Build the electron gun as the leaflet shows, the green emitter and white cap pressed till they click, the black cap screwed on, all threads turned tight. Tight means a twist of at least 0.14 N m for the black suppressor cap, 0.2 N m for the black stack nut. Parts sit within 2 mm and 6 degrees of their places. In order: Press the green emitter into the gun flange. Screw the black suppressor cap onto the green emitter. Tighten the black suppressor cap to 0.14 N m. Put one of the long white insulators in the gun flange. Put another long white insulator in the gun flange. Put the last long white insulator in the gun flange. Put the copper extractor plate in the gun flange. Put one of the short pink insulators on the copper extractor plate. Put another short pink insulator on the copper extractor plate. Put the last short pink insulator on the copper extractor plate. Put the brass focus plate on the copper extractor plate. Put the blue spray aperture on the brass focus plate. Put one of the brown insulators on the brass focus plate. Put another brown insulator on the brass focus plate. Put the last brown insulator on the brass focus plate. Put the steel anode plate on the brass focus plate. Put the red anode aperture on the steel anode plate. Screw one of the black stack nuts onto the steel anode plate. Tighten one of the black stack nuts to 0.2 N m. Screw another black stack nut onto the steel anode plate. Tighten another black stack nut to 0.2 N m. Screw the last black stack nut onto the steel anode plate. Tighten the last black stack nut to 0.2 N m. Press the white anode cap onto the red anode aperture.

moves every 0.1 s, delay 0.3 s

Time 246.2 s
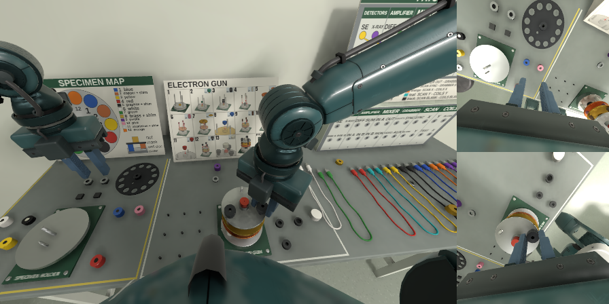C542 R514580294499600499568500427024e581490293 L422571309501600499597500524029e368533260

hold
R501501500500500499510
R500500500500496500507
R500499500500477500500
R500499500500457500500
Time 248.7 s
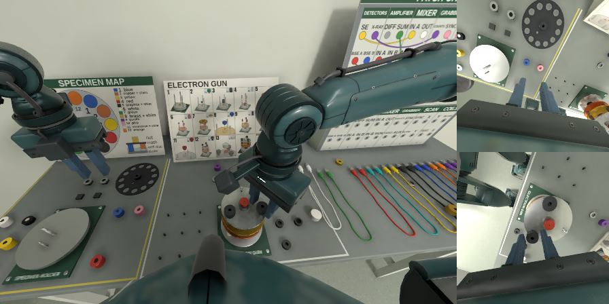C542 R514580294499600499426500568031e587513304 L422571309501600499597500524029e368533260

R500500500500445500500
R499500500500445500500
R500500500500445500500e501508502
R500500500500445500500
R500500500500445500500
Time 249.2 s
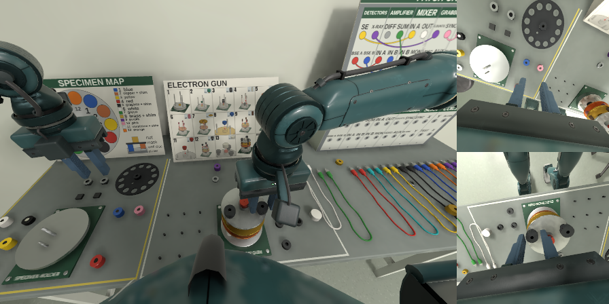C542 R514580294500600499403500475031e588518306 L422571309501600499597500525029e368533260

R500500500500448500500e500508502
R500500501500467500500
R500500500500491500469
R500500500500521500500
R500500500500545500500
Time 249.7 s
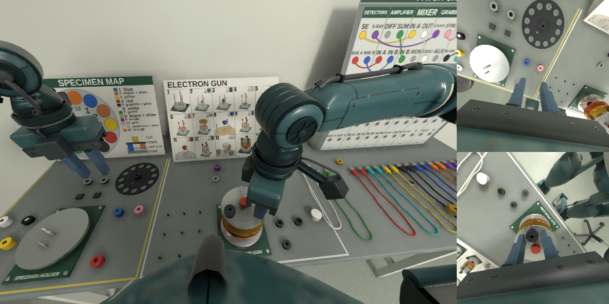C542 R514580294500600499468499405031e588523308 L422571309501600499597500525029e368533260

R500500499500556500500e500490498
R500500499500557500500
R500500499500557500500e500489497
R499501498500557501500
R499501498500557501500e499488496
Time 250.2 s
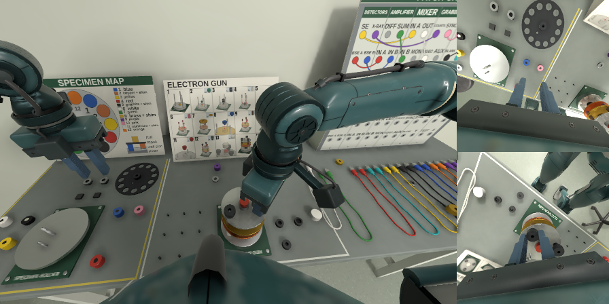C542 R514580295500600500432500427024e588521307 L422571309501600499597500525029e368533260

R499501498499557501500
R498501498499557500500
R498501498499557500500e497490497
R497501498500557501500
R497501498500557501500
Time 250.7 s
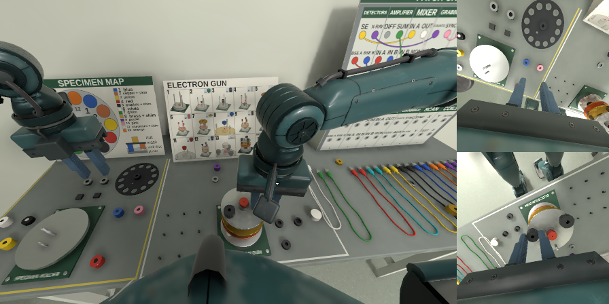C542 R514580295500600500402500522023e588515305 L422571309501600499597500525029e368533260

R497501499500557501500e497488496
R497501499500557501500
R497501499500557501500
R497501500500557501500e496487495
R497501500500557501500
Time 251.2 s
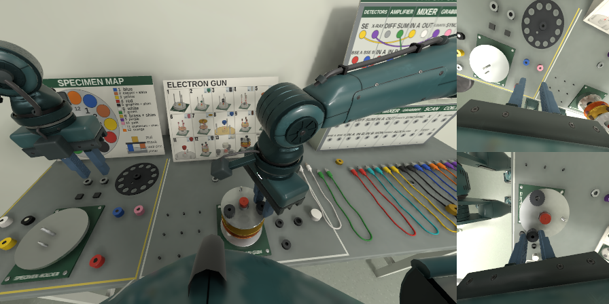C542 R514580294500600500470500595023e587509303 L422570309501600499597500525029e368533260

R497501500500557501500
R497501501501557501500e495486494
R498501501501557501500
R498501501501557501500e494484492
R498501501501558500500
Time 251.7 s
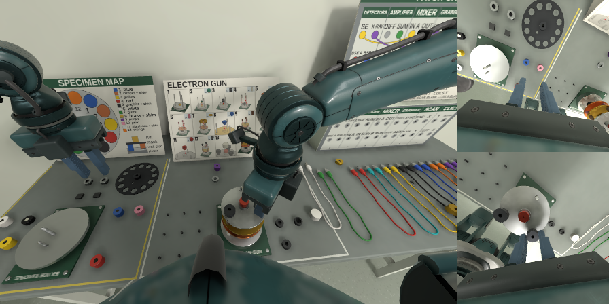C542 R514580294500600499567501574023e586503301 L422571309501600499597500525029e368533260

R499501501501558500500
R499501501501557500500e493484491
R499501501500557500500
R500501501501557500500e490481488
R500501501501557500500
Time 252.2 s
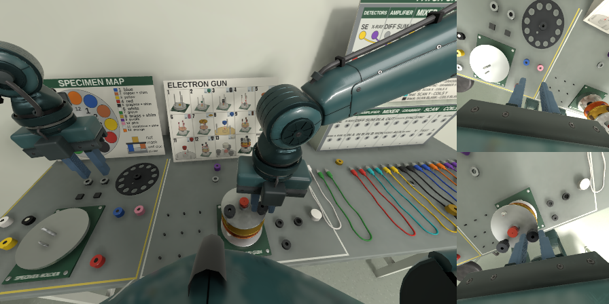C542 R514580294500600499598500479023e583496297 L422571309501600499597500524029e368533260

R500501500501554500500
R501501500500534500500
R501501500500513500500
hold
hold
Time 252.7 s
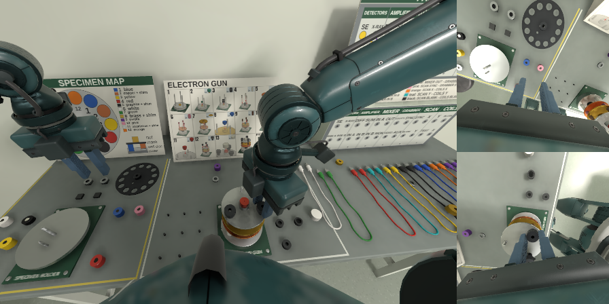C542 R514580294499600499533500406023e578487291 L422571309501600499597500525029e368533260

R501501500500476500510e502505504
R501501500500453500507
R500501500500444500500
R499500500500443500500
R499500500500443500500e507516510
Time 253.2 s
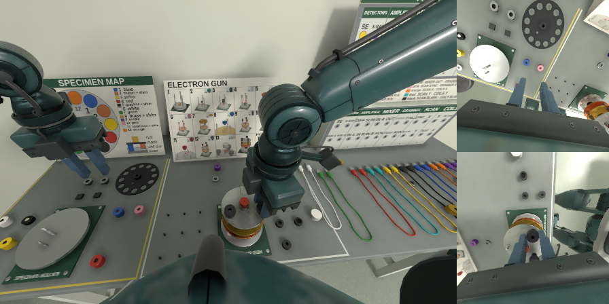C542 R514580294499600499534499406029e579486291 L422571309501600499597500525029e368533260

R500500500500443500500
R500500500500443500500
R500500500499443500500e505515508
R500500501499443500500
R500500500500443500500
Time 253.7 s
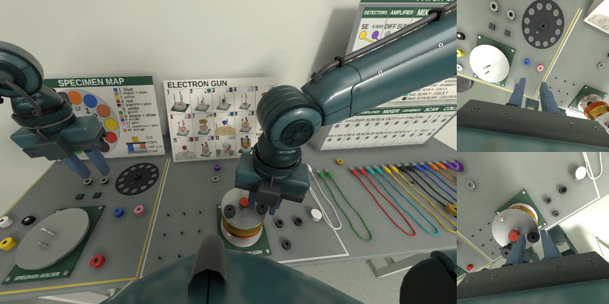C542 R514580294499600500598501481030e583496297 L422571309501600499597500525029e368533260

R500500500500443500500e503512506
R500500500500443500500
R499500500500443500500
R500500500500443500500e502512505
R500500500500443500500
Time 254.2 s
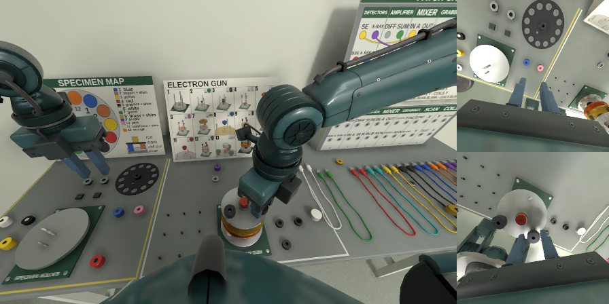C542 R514580294499600499566501575030e586504301 L422571309501600499597500525029e368533260

R500500500500443500500
R500500500500443500500e501511504
R499500500500443500500
R499500500500443500500
R500500500500443500500e501509503
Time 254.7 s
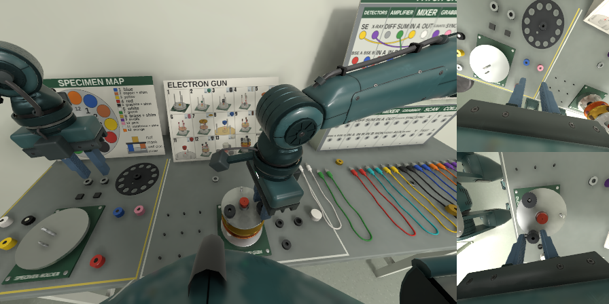C542 R514580294499600499468500595030e587511304 L422571309501600499597500525029e368533260

R500500501500443500500
R500500500500443500500
R500500500500443500500e500509503
R500500500500443500500
R500500500500443500500
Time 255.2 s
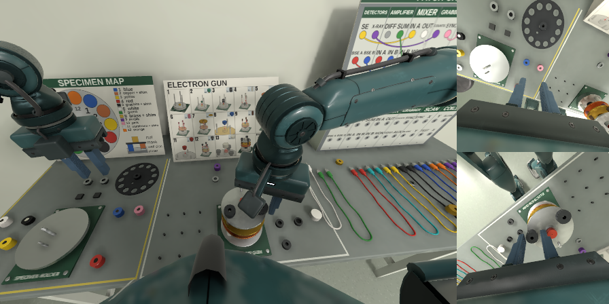C542 R514580294499600499402500521030e588516306 L422571309501600499597500525029e368533260

R500501500500443500500e500509502
R500500500500443500500
R500500500500446500500
R500500500500466500500
R500500500500491500469
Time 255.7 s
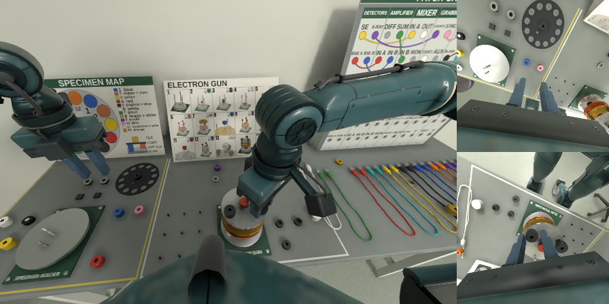C542 R514580294499600499433499426030e588521307 L422571309501600499597500524029e368533260

R500500500500521500500e500492498
R500500500500544500500
R500500499500555500500
R500500499500557500500
R500500499500558500500e499489497
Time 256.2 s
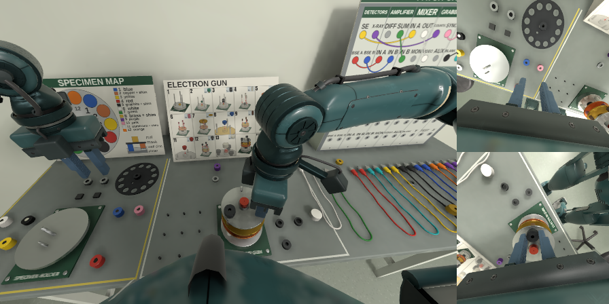C542 R514580294499600499465499406024e588523308 L422571309501600499597500525029e368533260

R499500498500558500500
R499500498500557500500
R499500498500557500500e498489497
R498500498500557501500
R498500498500557501500
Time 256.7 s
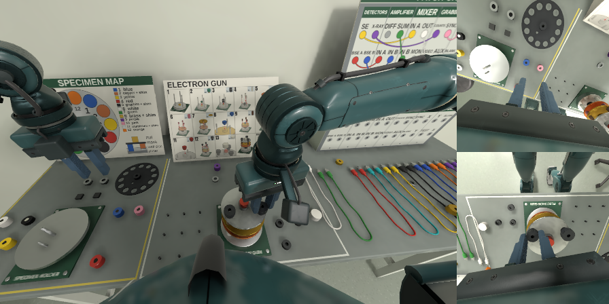C542 R514580295500600500402500482023e588518306 L422571309501600499597500524029e368533260

R497500498500557501500e498488497
R497501498500558501500
R497501498500558501500e497487496
R496501499500557501500
R496501499500557501500
